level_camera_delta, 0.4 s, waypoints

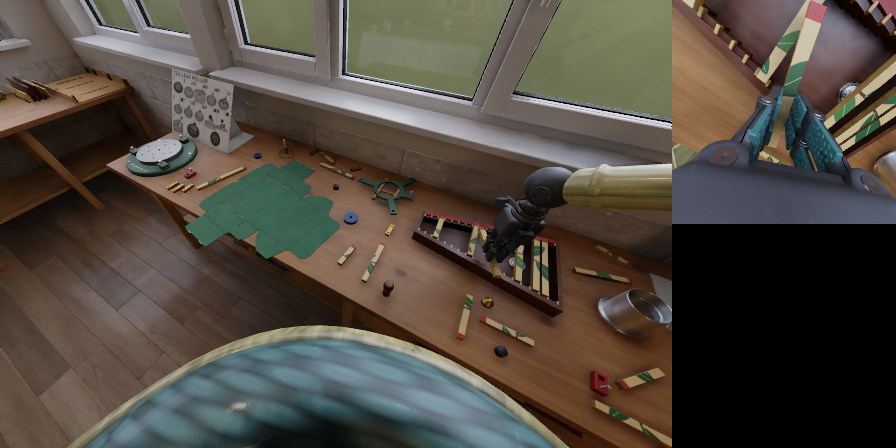R 446 564 384, -1 100 -2, 99 1 -13, 16. Base. Head 15 49. Camera 1394, 0 76 65, 100 0 0

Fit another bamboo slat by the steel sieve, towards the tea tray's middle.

R556504521501537498494 B500500500
